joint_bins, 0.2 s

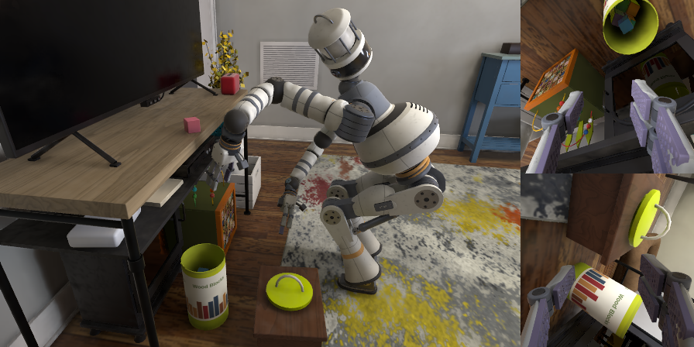R joints 76 18 85 64 -36 -28 -47, 336 92 242, -10 87 -48, -38 41 83, 70. L joints 146 -20 -80 111 100 -90 -116, 481 378 586, 36 -16 -92, 42 91 1, 52. Torso joints 145. Camera 39 1196 1046, 31 -85 -43, -94 -34 0

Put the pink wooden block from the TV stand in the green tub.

128 128 128 128 128 128 128 148 146 130 114 125 109 115 126 111 128
